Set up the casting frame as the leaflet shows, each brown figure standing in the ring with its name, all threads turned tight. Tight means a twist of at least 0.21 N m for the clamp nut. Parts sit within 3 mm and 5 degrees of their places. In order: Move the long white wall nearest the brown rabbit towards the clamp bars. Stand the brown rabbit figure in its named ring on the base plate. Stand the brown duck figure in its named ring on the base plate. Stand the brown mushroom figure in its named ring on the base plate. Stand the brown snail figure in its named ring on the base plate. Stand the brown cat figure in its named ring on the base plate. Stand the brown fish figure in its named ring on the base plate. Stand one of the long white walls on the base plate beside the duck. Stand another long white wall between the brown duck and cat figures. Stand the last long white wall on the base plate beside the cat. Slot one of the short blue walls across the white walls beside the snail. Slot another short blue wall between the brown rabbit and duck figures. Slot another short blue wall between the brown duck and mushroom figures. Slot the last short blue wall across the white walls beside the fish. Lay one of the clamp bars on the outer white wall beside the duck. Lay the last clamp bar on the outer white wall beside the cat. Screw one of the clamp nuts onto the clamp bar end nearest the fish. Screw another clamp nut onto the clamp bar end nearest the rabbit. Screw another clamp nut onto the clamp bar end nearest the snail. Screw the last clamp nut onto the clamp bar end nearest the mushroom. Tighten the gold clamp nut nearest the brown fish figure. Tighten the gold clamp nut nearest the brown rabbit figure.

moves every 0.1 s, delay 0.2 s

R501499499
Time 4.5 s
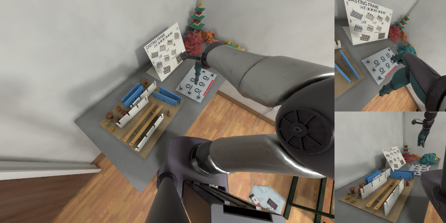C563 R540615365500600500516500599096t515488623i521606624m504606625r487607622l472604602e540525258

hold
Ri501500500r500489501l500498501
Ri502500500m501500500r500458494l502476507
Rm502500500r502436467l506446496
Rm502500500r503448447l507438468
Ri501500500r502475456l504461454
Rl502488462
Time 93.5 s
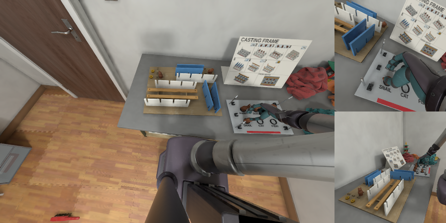C563 R618644316470595503509500600028t515525625i524568625m506569626r490540566l479539559e580535252

R427492546499511496500t500492500i500508500m500507500
R425497547499511496500
R425499547499512495500
R427500545499511495500
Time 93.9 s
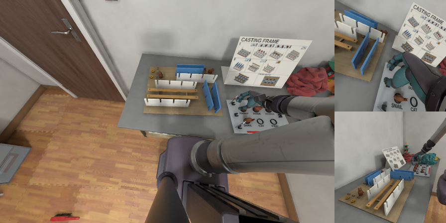C563 R598636330475597505519500598036t515522625i524572625m506573626r490540566l479539559e560527257

R437500538500510496500
R450500531500508497500
R460499525500506498500
R464499524500505498500
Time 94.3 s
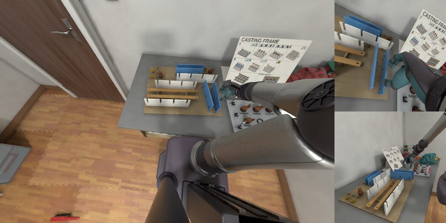C563 R576636345481598506531501595043t515518625i524576625m506576626r490540566l479539559e548525260

R467498522500505498500
R469498521500505498500
R470499520500505499500
R471499519500505499500
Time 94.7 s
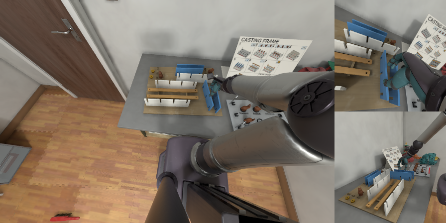C563 R564636353484599506537501593043t515518625i524576625m506576626r490540566l479539559e546525262

R471499519500505499500
R470499520500505498500e494501515
R463499524500506498500e494502520
R456499529500507497500
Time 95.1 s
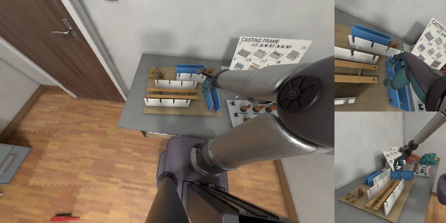C563 R555636359485599506542501591043t515518625i524576625m506576626r490540566l479539559e544525266

R448498535499508497500
R439498541499510496500
R432498545499511496500
R427499547499512496500
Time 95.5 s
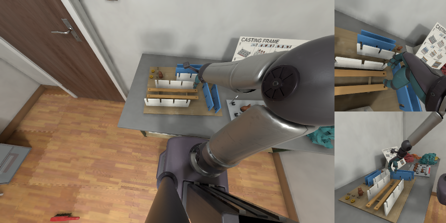C563 R543636368488599505548501588043t515518625i524576625m506576626r490540566l479539559e542526273

R426499548498512496500
R425499548498512496500
R426500547497511496500
R427501546497511497500
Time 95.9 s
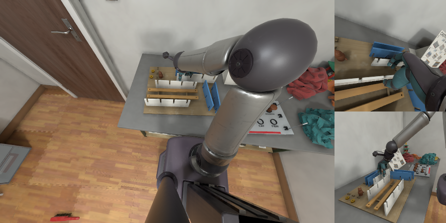C563 R524635381493600505557500582043t515518625i524576625m506576626r490540566l479539559e535531290

R433505542498510497500
R442514536498509498500
R456520526499507498500
R472521517
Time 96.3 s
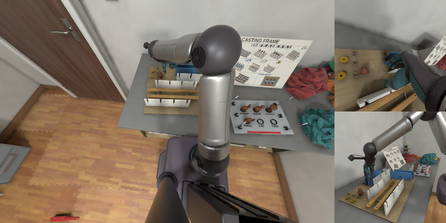C563 R499636398498600501568500574043t515518625i524576625m506576626r490540566l479539559e523542307

R485516509
R493509504500501500500
hold
hold
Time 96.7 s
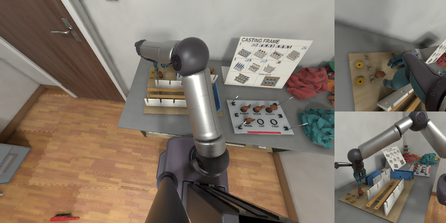C563 R488642405500600500572500569043t515518625i524576625m506576626r490540566l479539559e514553317

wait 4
R502498498
R503498498
hold
hold
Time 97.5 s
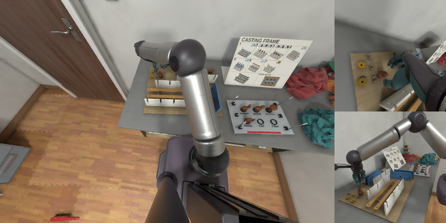C563 R487643406500600500573500569043t515518625i524576625m506576626r490540566l479539559e514554317

hold
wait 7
R501502500
R502507501
R502515501
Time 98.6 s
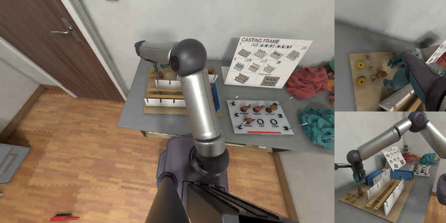C563 R487643406500600500573500569043t515518625i524576625m506576626r490540566l479539559e514553317

R502522501
R502529500
R502532499
R501527499
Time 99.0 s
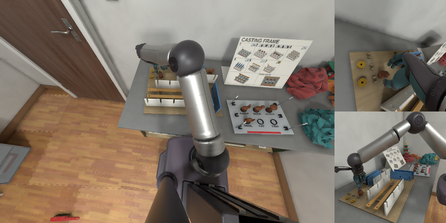C563 R488648406500600500573500569043t515518625i524576625m506576626r490540566l479539559e513555319

R501519499
R500511499
hold
hold
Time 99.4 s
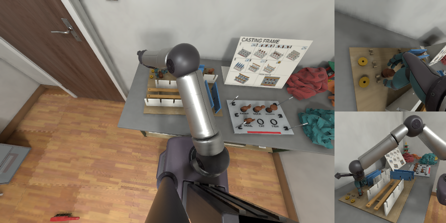C563 R488656406500600500573500569043t515518625i524576625m506576626r490540566l479539559e511559321

Rt500507500i500495500m500494500
R501499499
Ri500495500m500494500
Rt500505500i500495500m500494500
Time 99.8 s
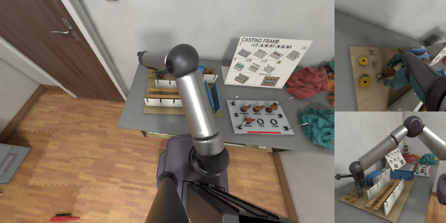C563 R488657406500600500573500569038t515520625i524574625m506573626r490540566l479539559e511559321

Rt500505500i500495500m500494500
Rt500505500i500495500m500494500
Rt500500499i500495500m500499500
Rt500500499i500495500m500500499
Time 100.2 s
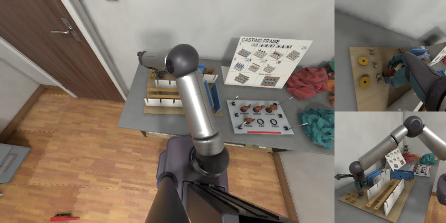C563 R488657407500600500573500569026t515526625i524567625m506567626r490540566l479539559e511559321

Rt501507498i499498499m500496498
Rt501514497i499497498m500493497r500500497l500500498
Ri499498499
Ri499496499r500500497l501500497
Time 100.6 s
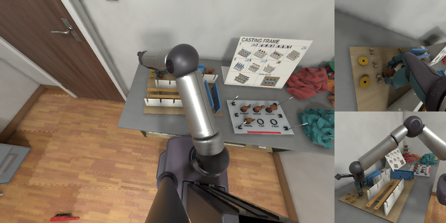C563 R488657407500600500573500569025t515526624i524565625m506565625r490540566l479539559e511559321

Rr500500497
Ri499495499r500500497l501501498
Rr500500497l500500498
Rm499493498r500500497l500500498
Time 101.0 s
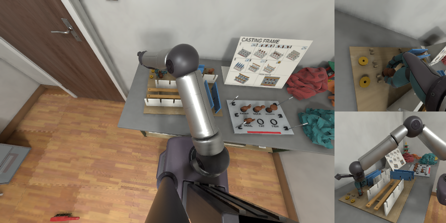C563 R488657406500600500573500569024t515527624i524566625m507565625r490540562l479539556e511559321

Rt501513497l500500498
Rr500501497l500501498
Ri500494499l500501498
Rt500513497l500501498
Ri499494498m500492497r499501499
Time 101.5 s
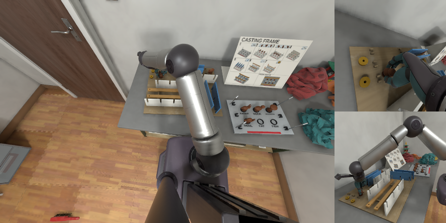C563 R488657407500600500573500569023t515527624i523566625m506565626r490540559l479540553e511559321

R501498498t500514496l500501499
R503493497r500501499
R507485495501499500500r500502499
R517469490501498500500t501515496
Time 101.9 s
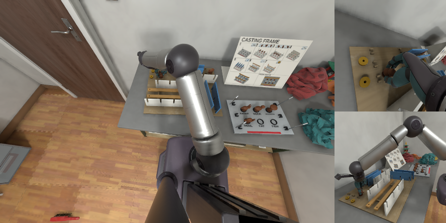C563 R488657406500600500573500569023t515527624i524565625m506565625r490541557l478541551e511559321

R530454482500496499500i499494498
R546442473500494499500e538451462
R559439465500492498500e546446451
R568447459500491498500
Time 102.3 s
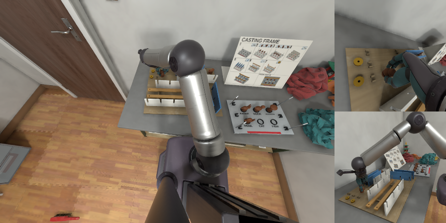C564 R492650404500600500571499570023t515527624i523566625m506565625r490543556l478542551e514553317

R573461455500490498500
R575477454500490497500
R576488453500489497500
R577495453500490497500
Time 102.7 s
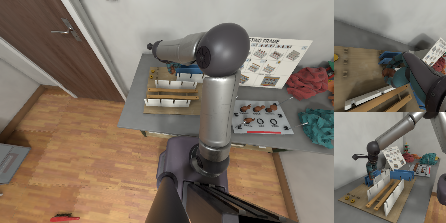C563 R511633393502600501564498576023t515527624i523566625m506565625r490543556l478542551e528536300

R577498453500490498500
R576499453500490498500t500515496i500494499m500492497
R576500453500490498500
R576500453500490498500
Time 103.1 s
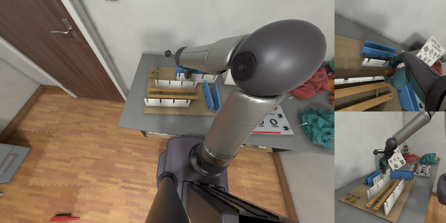C563 R535630378505600502555496583023t515527624i523566625m506565625r490543556l478542551e537528282

R574500454500490498500
R564499461501491498500
R552499468501493498500
R542499474501494498500
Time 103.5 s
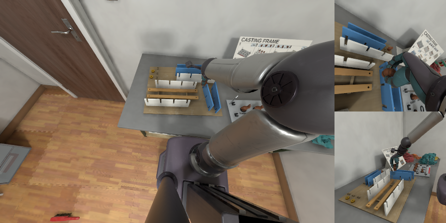C563 R558631364507600502545495589023t515527624i524566625m506565625r490543556l478542551e541525267

R538499477500495498500
R535499479500495499500
R533499480500495499500
R532499481500496499500
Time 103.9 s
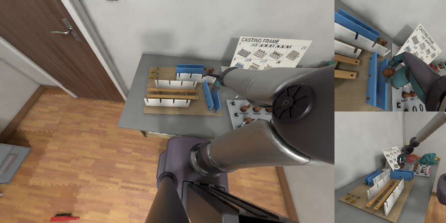C563 R573631354508600503539494592023t515527624i524566625m506565625r490543556l478542551e541525261

R531499482501496498500
R530499482501496498500
R534500480501495499500
R541500476501494499500
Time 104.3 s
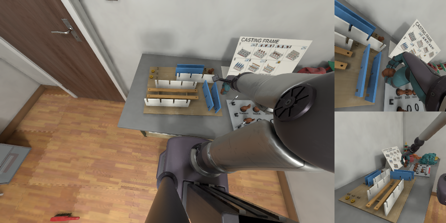C563 R583630348508600503534494594023t515527624i524566625m506565625r490543556l478542551e540525259

R549499472501493499500
R557499467501492498500
R565499461502490498500
R572505457502490498500
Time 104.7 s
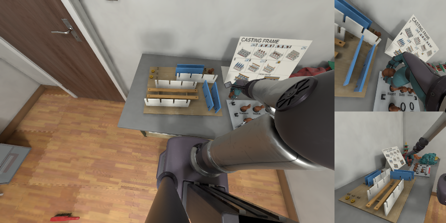C563 R595631341509599504529493595023t515527624i524566625m506565625r490543556l478542551e541525260

R576513455502489497500
R576526455501489497500e562514530
R574539455501490497500
R566547459501491498500
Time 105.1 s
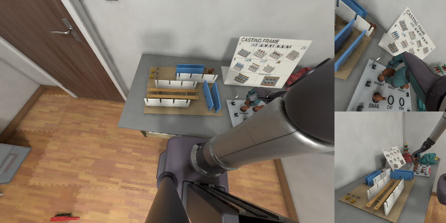C563 R616632328510599507519491598023t515527624i524566625m506565625r490543556l478542551e550526267

R555550465502492498500
R539542475
R524531484501497499500
R512517492
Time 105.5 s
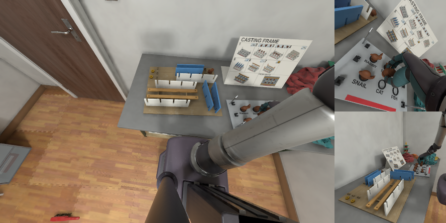C563 R637645315512599509508490599023t515527624i524566625m506565625r490543556l478542551e573533275

R505508496
hold
hold
hold
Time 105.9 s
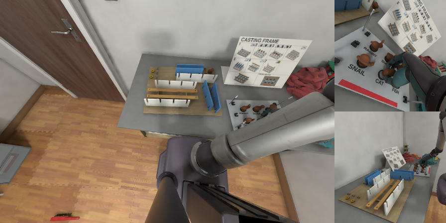C563 R644653311512599511505489599023t515527624i524565625m506565625r490543556l478542551e582538276

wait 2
R498499500
Rm500491496
R498500500500499500500
R498500500
hold
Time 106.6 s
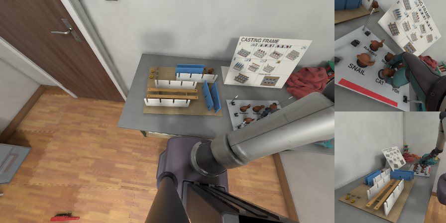C563 R644653311512599510505489599023t515527624i524565625m506565625r490543556l478542551e583538276

hold
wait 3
R499501499
R499503499
R499505499
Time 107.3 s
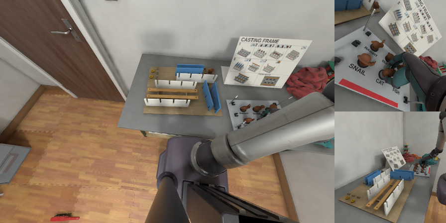C563 R643653311512599510505489599023t515527624i524565625m506565625r490543556l478542551e583538276

R499506499
R499505499499500500500
R498503499499500501500
R498501499498500502500
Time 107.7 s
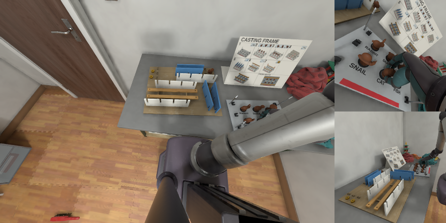C563 R643655311512599511505489599023t515527624i524565625m506565625r490543556l478542551e584539276

R499501499497500503500
R501501501495500505500
R502501502494500507500
R503501502493500508500
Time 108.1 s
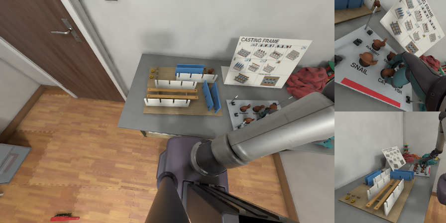C563 R643656311510599509505491599023t515527624i524565625m506565625r490543556l478542551e584539277

R503501502494501507500
R502501501495501505500
hold
hold
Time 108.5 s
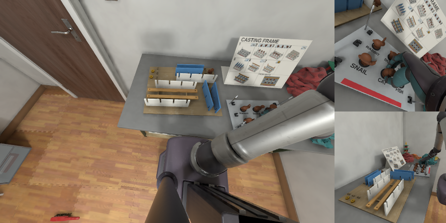C563 R644656312502600502505498600023t514527624i524565625m506565625r490543556l478542551e585541280

hold
hold
hold
Rt500507498i499497499m500495498
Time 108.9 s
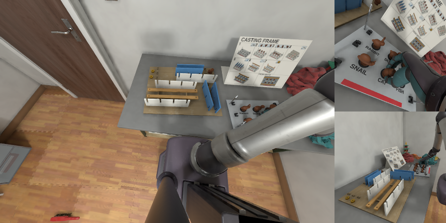C563 R644656312500600500506501600023t514527624i524566625m506565625r490543556l478542551e585541281

Rt500499500i500499500m500499500
Rt500498500i500502500m500502500
Rt500496500i500504500m500504500
Rt500494500i500507500m500507500r500499502l500499501
Ri500506500m500507500r500500504l500499503
R499499500t501497500m500504500r500499505l500499503
Ri500501500r500497505l501498506
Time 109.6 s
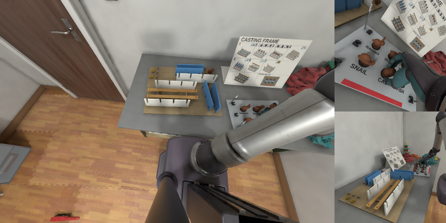C563 R644656312500600500506500600034t514522624i524571625m506571625r490543557l478541552e585541281

Rr500497504l500500503
Rr500498503l500500503
Rr500500502l500500502
Rt500501500r500500502
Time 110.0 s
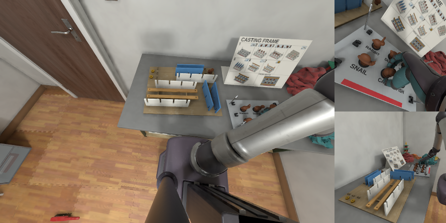C563 R644656312500600500506500600038t515520624i524573625m506573625r490540563l478540557e585541281

hold
Rr500500502l501500501
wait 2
R499493499
R499484500
R498466502501499500500
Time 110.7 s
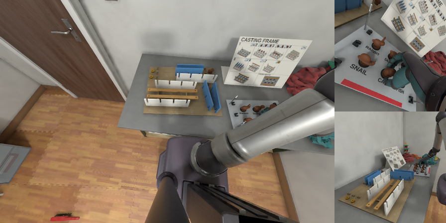C563 R644656312500600500506500600037t515521624i524573625m506573625r490540566l479540559e585541281

R496452506
R490445516500498500500
R482448529500497500500
R472463547500495500500t500505500i499498500m500498500r500501499
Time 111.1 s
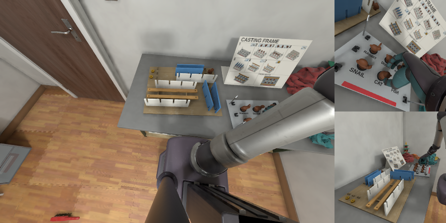C563 R643646313500600500505500600037t515521624i524573625m506573625r490540566l479540559e580538280

R464479561500494500500t500503500i500497500m500497500r500501500
R458491572500493500500t500505499r500500499
R455496577500493500500t500499500i500501500m499500500r500500501
R453497579500493500500t500499500i500499500m500499500
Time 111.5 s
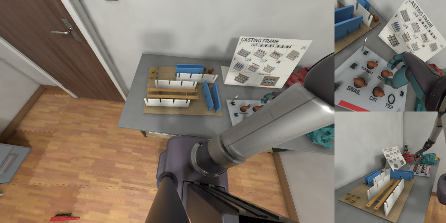C563 R635635328500600500500500600032t515524624i524571625m506571625r490540566l479540559e570533280

R452498580501492500500
R452499580501492500500e489507529
R452499580501492500500
R453499580501492500500
